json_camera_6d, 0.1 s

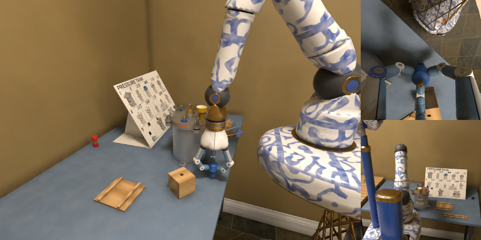R 108 162 692, 0 93 37, -16 37 -92, 28, tips 0 -23 132, 19 11 132, -19 10 131. Base. Camera 453, 0 -93 -38
{"arm": {"position": [0.108, 0.162, 0.692], "rotation": [0.986, 0.060, -0.153, -0.165, 0.367, -0.916], "gripper": 0.028, "thumb": [0.000, -0.023, 0.132], "index": [0.019, 0.011, 0.132], "middle": [-0.019, 0.010, 0.131]}, "base": [0.000, 0.000, 0.000]}

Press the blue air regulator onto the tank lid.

{"arm": {"position": [0.104, 0.114, 0.678], "rotation": [0.990, 0.053, -0.134, -0.144, 0.368, -0.918], "gripper": 0.013, "thumb": [0.000, -0.011, 0.124], "index": [0.002, 0.001, 0.119], "middle": [-0.002, 0.001, 0.120]}, "base": [0.000, 0.000, 0.000]}
